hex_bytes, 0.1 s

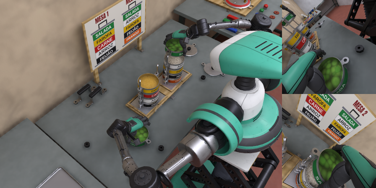R 185 963 1122, -6 100 6, -77 -8 64, 96, tips 15 -9 122, 21 113 119, 4 110 123, -13 109 121, -28 105 101. L -11 1163 721, 6 100 7, -65 9 -76, 96, tips 15 31 112, 21 -124 112, 4 -124 114, -13 -125 110, -29 -118 91. Base. Camera 1201, 0 76 65, 100 0 0

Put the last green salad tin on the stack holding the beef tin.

7FA7FD81A8008008000D08008008008008008008008008008008008008008008007FF800820800800800000800800800800800800800800800800800800800800800800800800
